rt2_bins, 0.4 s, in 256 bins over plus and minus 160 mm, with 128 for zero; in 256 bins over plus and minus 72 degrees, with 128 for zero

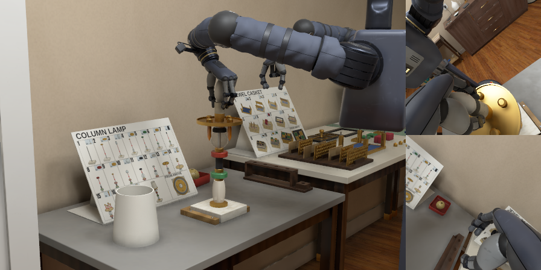R 432 -209 388, 0 0 -100, 98 -21 0, 44, tips 15 18 125, 24 77 126, 7 77 126, -10 40 66, -22 39 59. L 483 121 355, 0 0 -100, 96 -28 0, 28, tips 17 -25 125, 24 -68 126, 5 -67 125, -10 -43 55, -22 -42 50. Base. Camera -208 1562 560, 45 -87 -19, -89 -46 0

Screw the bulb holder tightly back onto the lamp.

0 128 128 128 128 128 128 138 128 128 128 128 128 128 128 128 128 128 128 128 128 128 128 128 128 128 128 128 173 165 128 130 128 128 127 128 128 126 128 128 130 131 128 129 130 128 128 128
